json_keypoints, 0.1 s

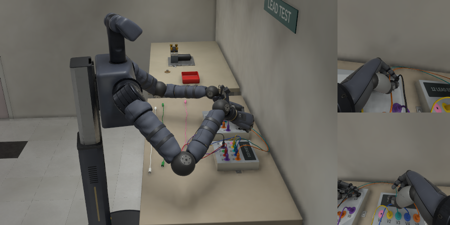R 597 -143 171, 23 59 -78, 93 -36 0, 11, tips 15 29 124, 15 65 125, 6 44 74, -10 40 66, -21 39 60. L 657 49 82, 4 -76 -65, -100 -9 4, 2, tips 13 -34 125, 16 -57 126, 6 -44 67, -10 -42 59, -21 -40 54. Base. Camera -33 -1651 1008, 16 89 -43, 98 -19 -2
{"right": {"points": [570.0, -213.2, 264.6, 582.8, -137.4, 171.3, 611.3, -148.5, 171.2], "thumb": [14.9, 28.7, 124.2], "index": [15.4, 65.0, 125.1], "middle": [6.5, 43.5, 74.0], "ring": [-9.8, 39.9, 65.8], "little": [-21.0, 39.3, 59.7]}, "left": {"points": [653.0, 140.1, 160.4, 646.6, 48.5, 82.4, 668.4, 50.4, 81.4], "thumb": [13.1, -33.9, 124.7], "index": [16.2, -57.2, 125.5], "middle": [6.5, -44.2, 67.1], "ring": [-10.2, -41.7, 59.5], "little": [-21.4, -40.3, 54.1]}, "base": [0.0, 0.0, 0.000]}

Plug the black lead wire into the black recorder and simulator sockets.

{"right": {"points": [569.7, -213.2, 264.5, 582.6, -137.4, 171.1, 611.1, -148.4, 171.0], "thumb": [14.6, 28.9, 124.2], "index": [14.6, 64.8, 125.1], "middle": [6.4, 43.6, 74.2], "ring": [-9.8, 39.8, 65.7], "little": [-20.7, 39.3, 59.8]}, "left": {"points": [656.7, 151.6, 161.0, 651.3, 60.1, 82.9, 671.2, 61.9, 82.0], "thumb": [15.1, -40.9, 122.7], "index": [16.3, -52.1, 123.5], "middle": [6.5, -44.2, 67.2], "ring": [-10.3, -41.7, 59.4], "little": [-21.6, -40.2, 54.3]}}
